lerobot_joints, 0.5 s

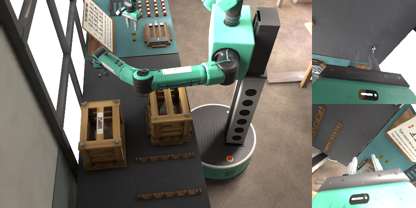R joints 115 35 -108 96 -70 85 -6, 604 -167 270, 0 0 -100, 89 -46 0, 44. L joints 91 18 -103 64 110 -60 -37, 749 35 98, 9 -38 -92, 97 23 0, 32. Torso joints 604. Base. Camera 272 1384 1472, 8 -63 -77, -99 -11 -2
{"right_j1.pos": 115.4, "right_j2.pos": 35.1, "right_j3.pos": -108.1, "right_j4.pos": 95.6, "right_j5.pos": -69.9, "right_j6.pos": 85.3, "right_j7.pos": -6.2, "right_grip.pos": 40, "left_j1.pos": 90.7, "left_j2.pos": 18.2, "left_j3.pos": -103.3, "left_j4.pos": 64.1, "left_j5.pos": 109.9, "left_j6.pos": -59.6, "left_j7.pos": -36.5, "left_grip.pos": 29, "t1.pos": 604.0, "forward.pos": 0.0, "left.pos": 0.0, "turn_left.pos": 0.0}

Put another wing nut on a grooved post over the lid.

{"right_j1.pos": 115.3, "right_j2.pos": 35.1, "right_j3.pos": -108.1, "right_j4.pos": 95.7, "right_j5.pos": -70.0, "right_j6.pos": 85.2, "right_j7.pos": -6.1, "right_grip.pos": 40, "left_j1.pos": 84.8, "left_j2.pos": 6.9, "left_j3.pos": -99.6, "left_j4.pos": 42.5, "left_j5.pos": 111.1, "left_j6.pos": -59.7, "left_j7.pos": -44.0, "left_grip.pos": 29, "t1.pos": 605.8, "forward.pos": -0.2, "left.pos": 0.1, "turn_left.pos": 0.0}
